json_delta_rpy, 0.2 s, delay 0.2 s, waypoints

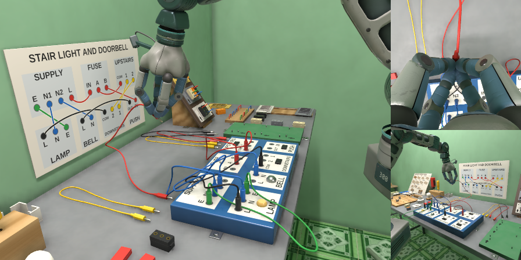R 624 -235 217, 23 -20 -95, -97 -9 -21, 3, tips 0 -13 157, 12 0 158, 0 9 160, -8 0 159. Base. Camera 651 449 396, -16 -93 -33, -98 18 -5

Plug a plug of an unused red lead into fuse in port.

{"arm": {"position": {"x": -74.4, "y": -26.8, "z": -17.8}, "rotation": {"roll": -7.6, "pitch": -8.5, "yaw": -2.6}, "grip": 0.00, "thumb": {"thumb_x": 0.0, "thumb_y": 18.9, "thumb_z": -11.7}, "index": {"index_x": -30.5, "index_y": 0.0, "index_z": -21.0}, "middle": {"middle_x": 0.0, "middle_y": -34.6, "middle_z": -24.8}, "ring": {"ring_x": 32.4, "ring_y": 0.0, "ring_z": -23.7}}, "base": {"forward": 0.1, "left": 0.0, "turn_left": 0.1}}
